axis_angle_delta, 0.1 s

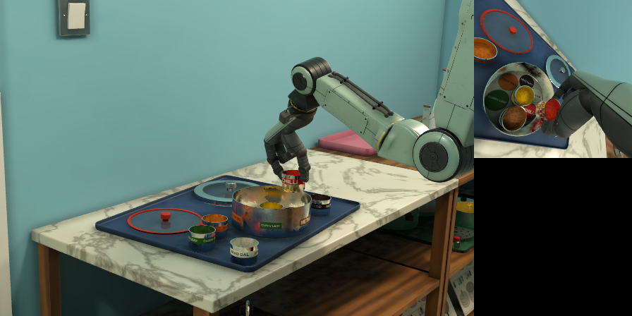R 562 -32 122, -18 -25 -95, 98 -8 -17, 33, tips 19 20 149, 21 91 150, 8 54 76, -14 52 67. Base. Camera -486 1218 566, 68 -69 -24, -71 -71 3

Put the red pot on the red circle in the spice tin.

position: 0.0 0.0 0.0; rotation: -0.44 -0.56 -0.70 0.1; gripper: 1.8; thumb: 0.2 2.3 -0.4; index: 0.2 -2.3 -0.4; middle: 0.0 0.0 0.0; ring: 0.0 0.0 0.0
base: 0.0 0.0 0.0
